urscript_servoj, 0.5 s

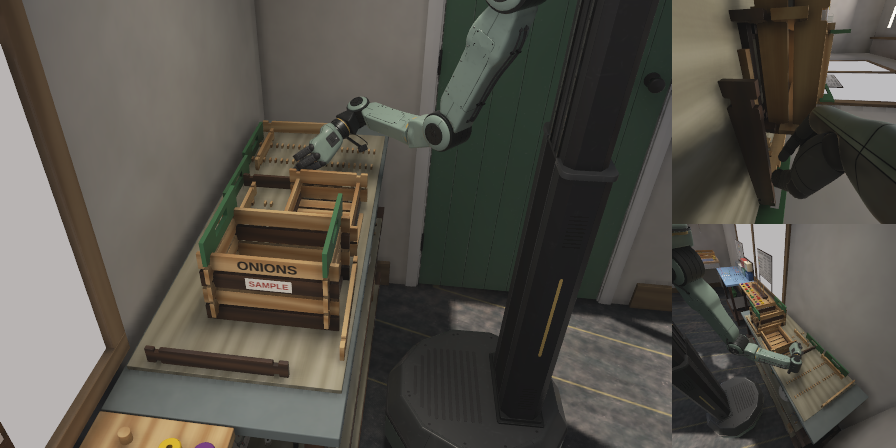R joints 44 15 70 68 -88 -155, 594 -188 76, 81 9 -59, 0 99 15, 5, tips 19 39 148, 21 74 150, 8 53 89, -13 49 79. Torso joints 787. Base. Camera 294 1272 948, 10 -81 -58, -99 -12 -1
servoj([0.7718, 0.2565, 1.2177, 1.1853, -1.5337, -2.6969])
rq_move(243)
set_thumb([0.019, 0.039, 0.148])
set_index([0.021, 0.074, 0.150])
set_middle([0.008, 0.053, 0.089])
set_ring([-0.013, 0.049, 0.079])
set_torso([0.787])
set_base([0.000, 0.000, 0.0000])

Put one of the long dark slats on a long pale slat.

servoj([0.7715, 0.2748, 1.1162, 1.1890, -1.5023, -2.7739])
rq_move(245)
set_index([0.021, 0.073, 0.150])
set_middle([0.008, 0.053, 0.090])
set_ring([-0.013, 0.048, 0.079])
set_base([0.000, 0.000, -0.0001])
